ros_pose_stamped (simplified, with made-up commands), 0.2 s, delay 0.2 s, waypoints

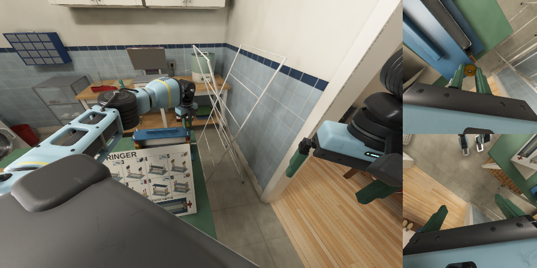R 345 -116 1193, 0 0 -100, 0 100 0, 110. L 609 381 998, -3 1 -100, 95 -31 -3, 25. Base. Head 27 40. Camera 106 38 1439, 68 35 -64, 45 -89 0
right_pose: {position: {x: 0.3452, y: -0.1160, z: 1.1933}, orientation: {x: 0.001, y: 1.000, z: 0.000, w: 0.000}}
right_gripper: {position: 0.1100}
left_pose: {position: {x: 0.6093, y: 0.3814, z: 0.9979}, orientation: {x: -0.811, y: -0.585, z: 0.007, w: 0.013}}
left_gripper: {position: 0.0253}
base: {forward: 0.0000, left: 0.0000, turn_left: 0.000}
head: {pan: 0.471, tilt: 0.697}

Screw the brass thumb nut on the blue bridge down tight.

right_pose: {position: {x: 0.3458, y: -0.1156, z: 1.1932}, orientation: {x: 0.001, y: 1.000, z: -0.003, w: 0.003}}
left_pose: {position: {x: 0.6118, y: 0.3822, z: 0.9977}, orientation: {x: -0.968, y: -0.251, z: 0.005, w: 0.009}}
left_gripper: {position: 0.0174}
base: {forward: -0.0002, left: 0.0003, turn_left: 0.000}
head: {pan: 0.473, tilt: 0.692}
